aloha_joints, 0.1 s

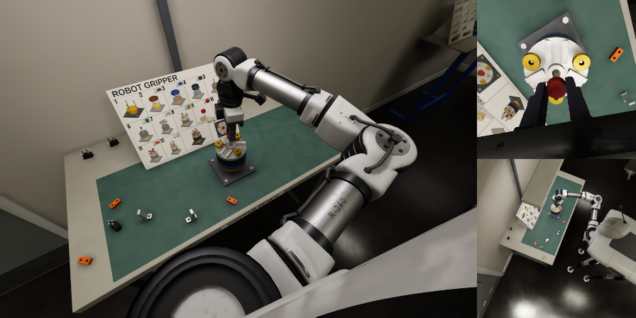R joints 75 95 -81 106 99 -96 128, 685 -170 1026, 0 3 -100, -99 10 1, 25. Torso joints 684. Base. Head -21 51. Camera 241 -27 1470, 59 -22 -78, -36 -93 0
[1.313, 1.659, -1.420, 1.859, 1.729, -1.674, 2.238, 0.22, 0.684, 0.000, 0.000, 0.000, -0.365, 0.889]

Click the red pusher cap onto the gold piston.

[1.314, 1.647, -1.434, 1.864, 1.713, -1.664, 2.238, 0.00, 0.684, 0.000, 0.000, 0.000, -0.364, 0.889]
